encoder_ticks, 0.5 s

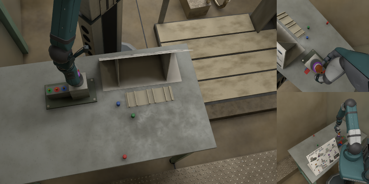R joints 73 46 102 32 -37, 182 -436 247, -49 36 -80, 64 -47 -60, 24, tips 15 20 124, 15 74 125, 6 44 74. Torso joints 921. Base. Camera 647 -678 1296, -18 32 -93, 75 65 8
2882,2572,3210,2411,1625,24,15,20,124,15,74,125,6,44,74,921,0,0,2048

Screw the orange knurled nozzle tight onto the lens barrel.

2883,2572,3211,2411,1626,14,15,28,124,16,64,125,6,44,75,921,0,0,2048
